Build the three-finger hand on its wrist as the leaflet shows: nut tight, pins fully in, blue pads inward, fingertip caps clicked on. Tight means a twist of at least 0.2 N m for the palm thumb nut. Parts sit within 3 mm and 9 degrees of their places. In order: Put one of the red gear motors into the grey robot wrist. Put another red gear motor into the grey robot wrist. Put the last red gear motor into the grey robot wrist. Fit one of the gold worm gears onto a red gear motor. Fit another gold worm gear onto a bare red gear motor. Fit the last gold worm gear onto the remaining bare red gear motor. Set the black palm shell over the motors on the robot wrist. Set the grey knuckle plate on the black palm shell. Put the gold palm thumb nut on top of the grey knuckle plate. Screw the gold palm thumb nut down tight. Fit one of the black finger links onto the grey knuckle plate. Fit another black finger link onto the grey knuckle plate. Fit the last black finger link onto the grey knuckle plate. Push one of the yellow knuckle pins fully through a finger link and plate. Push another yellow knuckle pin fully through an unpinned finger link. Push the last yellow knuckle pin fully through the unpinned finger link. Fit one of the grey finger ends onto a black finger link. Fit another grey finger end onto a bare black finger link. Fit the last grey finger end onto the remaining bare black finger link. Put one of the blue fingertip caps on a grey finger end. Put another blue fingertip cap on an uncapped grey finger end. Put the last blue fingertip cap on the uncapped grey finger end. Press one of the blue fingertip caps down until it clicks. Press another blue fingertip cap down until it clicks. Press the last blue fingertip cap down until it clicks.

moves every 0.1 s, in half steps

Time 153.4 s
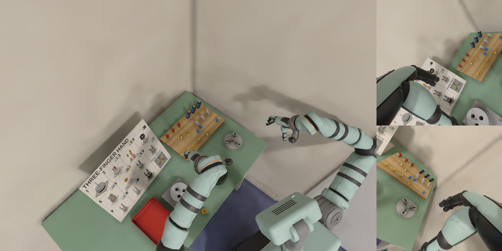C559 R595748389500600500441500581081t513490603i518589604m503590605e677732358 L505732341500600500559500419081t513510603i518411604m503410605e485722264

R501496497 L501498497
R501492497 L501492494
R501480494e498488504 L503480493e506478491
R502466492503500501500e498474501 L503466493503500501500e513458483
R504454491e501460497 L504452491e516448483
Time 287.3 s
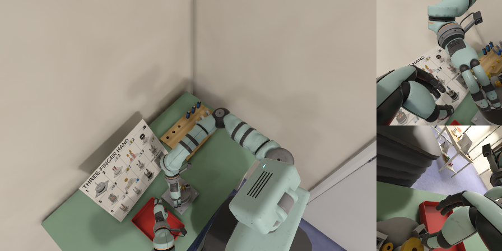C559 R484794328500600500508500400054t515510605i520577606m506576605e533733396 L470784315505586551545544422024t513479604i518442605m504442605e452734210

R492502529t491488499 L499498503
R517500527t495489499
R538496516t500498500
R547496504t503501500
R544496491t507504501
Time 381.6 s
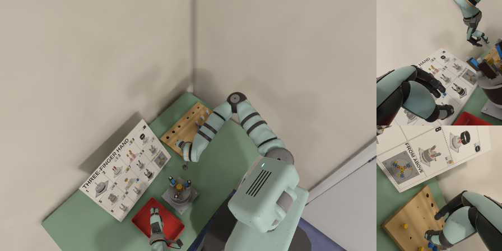C559 R493792391528590533424500565013t513521604i513557606m506536562e549722408 L465789308496582558537555425024t513479604i518442605m504442605e458738199

R503526520526500477500
R503528517527500479500
R504532514528498478500
R502536511528498478500
R501538509527500479500
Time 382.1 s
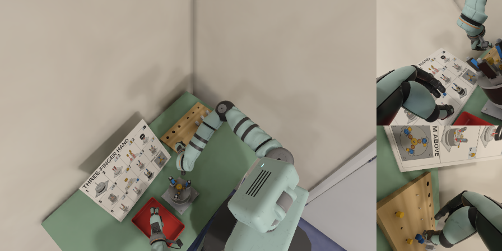C559 R494801396546570555424500565013t513521604i513557606m506536562e537728400 L465789308496582558537555425024t513479604i518442605m504442605e458738199

R501538506525500480500
R502536503523498481500
R504536502517498485500
R504536502509500492500
R503500501504500500500
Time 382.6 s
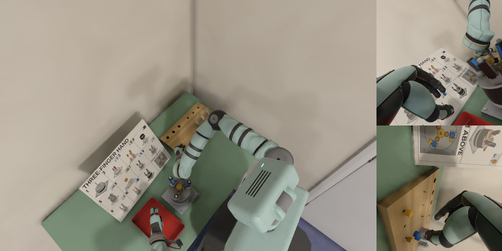C559 R494807397554556563423500564013t513521604i513557606m506536562e531734394 L465790308496582558537555425024t513479604i518442605m504442605e458738199

R501498502
hold
hold
hold
R502488499
R502476499
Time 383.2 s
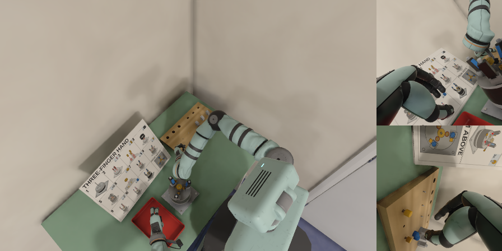C559 R494807397554555564423500564013t513521604i513557606m506536562e530734394 L465790308496582558537555425024t513479604i518442605m504442605e458738199

R503464501
R504458502
R511462510500504500500
R520472521501508497500
R530490538502512496500
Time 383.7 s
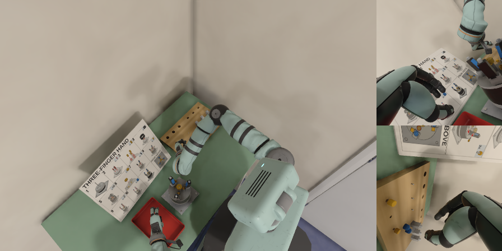C559 R496798400556554563425500566013t513521604i513557606m506536562e532726396 L465789308496582558537555425024t513479604i518442605m504442605e458738199

R541510550503516498500
R547528556503520498500
R548540558502522496500
R540546548502520496500
R530546538503516498500
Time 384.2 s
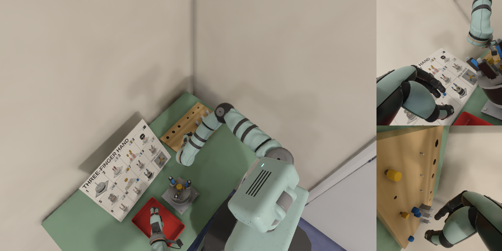C559 R507806414568551553438501579013t513521604i513557606m506536562e538731401 L465789308496582558537555425024t513479604i518442605m504442605e458738199

R519540523502510499500
R512532511500504500500
R507522503
R503514501501500502500
R502506499
